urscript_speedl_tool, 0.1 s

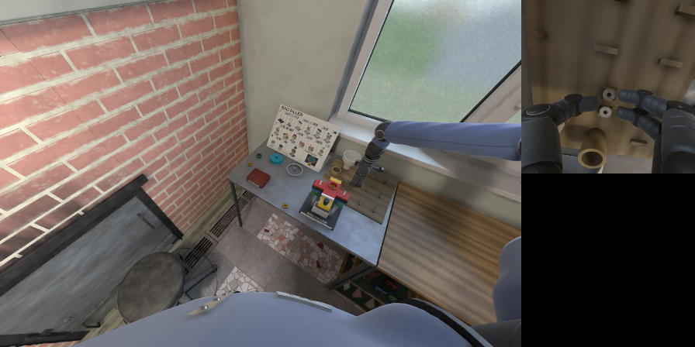R 550 844 641, 0 100 0, -51 1 -86, 26, tips 0 -25 158, 15 24 160, -15 23 160. Base. Head 2 50. Camera 1670, 0 77 64, 100 1 0

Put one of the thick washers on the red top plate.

speedl(in_tool([0.000, 0.000, 0.021, 0.00, 0.00, 0.00]), a=5)
rq_move(211)
set_thumb([0.000, 0.000, 0.000])
set_index([0.000, 0.000, 0.000])
set_middle([0.000, 0.000, 0.000])
set_base([0.000, 0.000, 0.00])
set_head([0.00, 0.00])
